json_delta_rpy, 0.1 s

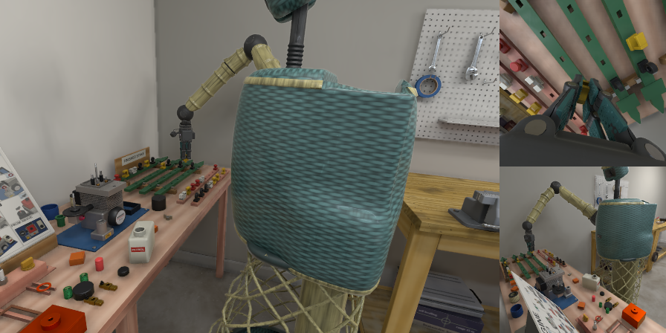R 712 -415 131, 0 -1 -100, 76 -64 1, 12. Base. Camera -151 749 529, 36 -88 -29, -91 -40 7

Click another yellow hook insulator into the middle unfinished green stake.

{"arm": {"position": {"x": 8.2, "y": 1.4, "z": -1.2}, "rotation": {"roll": -0.1, "pitch": 0.0, "yaw": 8.6}, "grip": 0.00}}
